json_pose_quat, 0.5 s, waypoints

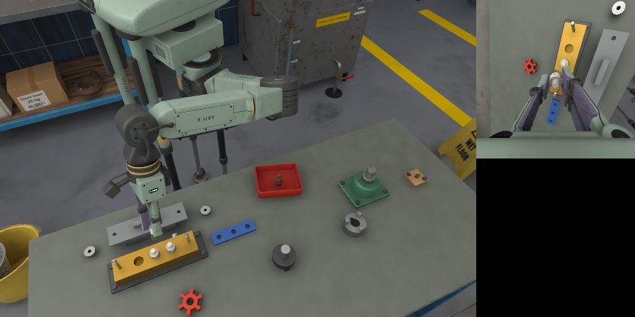R 559 -416 1020, 23 -25 -94, -95 13 -27, 22. Base. Camera 958 -509 1670, -48 43 -77, 68 73 -2
{"arm": {"position": [0.559, -0.416, 1.020], "rotation": [0.008, -0.637, 0.751, -0.171], "gripper": 0.022}, "base": [0.000, 0.000, 0.000]}

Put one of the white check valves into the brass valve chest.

{"arm": {"position": [0.544, -0.483, 0.967], "rotation": [0.002, -0.569, 0.822, -0.002], "gripper": 0.017}}
